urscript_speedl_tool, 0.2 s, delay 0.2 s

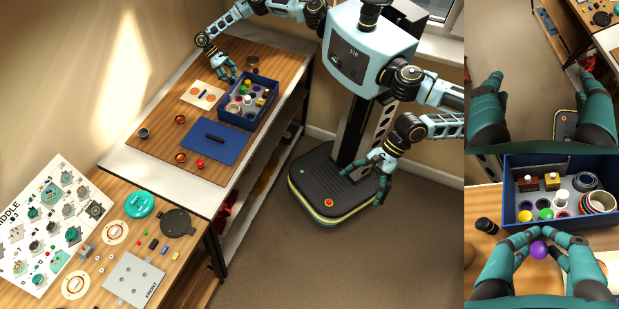R -91 1232 1304, 57 71 -41, -59 0 -81, 0, tips 19 -8 131, 19 8 131, -19 17 133, -19 -26 132. L 319 1004 564, -50 79 -36, -59 0 81, 112, tips 19 66 131, 19 -66 131, -19 -66 131, -19 66 131. Base. Camera 1316, -6 82 57, 100 7 0

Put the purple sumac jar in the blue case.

speedl(in_tool([0.011, 0.001, -0.009, 0.00, 0.00, 0.00]), a=5) # right
rq_move(255) # right
set_thumb([0.000, 0.000, 0.000]) # right
set_index([0.000, 0.000, 0.000]) # right
set_middle([0.000, 0.000, 0.000]) # right
set_ring([0.000, 0.000, 0.000]) # right
speedl(in_tool([0.000, 0.000, 0.000, 0.00, 0.00, 0.00]), a=5) # left
rq_move(0) # left
set_thumb([0.000, 0.000, 0.000]) # left
set_index([0.000, 0.000, 0.000]) # left
set_middle([0.000, 0.000, 0.000]) # left
set_ring([0.000, 0.000, 0.000]) # left
set_base([0.000, 0.000, 0.00])
